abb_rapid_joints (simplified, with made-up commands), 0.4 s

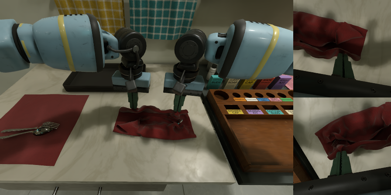R joints 135 27 -98 94 106 -88 75, 516 -108 865, -11 1 -99, 17 99 -1, 2. L joints 139 15 -105 84 -68 84 -123, 531 47 865, -11 1 -99, 14 99 0, 2. Torso joints 299. Base. Head 0 45. Camera 228 0 1202, 71 0 -71, 0 -100 0
T_ROB_R: MoveAbsJ [135.0,27.1,-98.5,93.8,105.9,-88.2,75.1], v10, fine, tool0;
T_ROB_R: g_MoveTo 1.8;
T_ROB_L: MoveAbsJ [139.4,14.9,-105.5,83.6,-68.0,84.0,-123.3], v10, fine, tool0;
T_ROB_L: g_MoveTo 1.7;
Set_torso [298.9];
Set_base [0.0,0.0,0.0];
Set_head [0.1,44.9];

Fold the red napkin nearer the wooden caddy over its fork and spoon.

T_ROB_R: MoveAbsJ [135.2,29.0,-98.0,100.0,107.7,-88.2,77.0], v100, fine, tool0;
T_ROB_R: g_MoveTo 0.0;
T_ROB_L: MoveAbsJ [140.7,17.3,-106.0,91.9,-65.7,82.8,-117.0], v150, fine, tool0;
T_ROB_L: g_MoveTo 0.0;
